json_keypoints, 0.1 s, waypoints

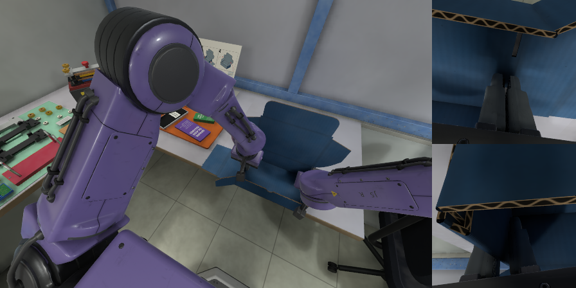R 532 -105 44, 64 -10 -76, 1 99 -12, 16. L 509 114 25, 27 0 -96, 1 100 1, 7. Base. Camera 115 35 576, 59 31 -75, 46 -89 0
{"right": {"points": [455.1, -93.0, 135.2, 532.2, -123.0, 46.5, 532.6, -87.4, 42.0]}, "left": {"points": [476.0, 113.4, 140.3, 508.7, 127.1, 24.9, 508.5, 100.4, 24.7]}, "base": [0.0, 0.0, 0.000]}

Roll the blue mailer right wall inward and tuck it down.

{"right": {"points": [457.6, -104.6, 130.4, 534.1, -124.2, 38.9, 534.6, -95.0, 37.7]}, "left": {"points": [478.3, 114.6, 130.8, 508.3, 127.1, 14.6, 508.1, 101.6, 14.6]}, "base": [0.0, 0.0, 0.001]}
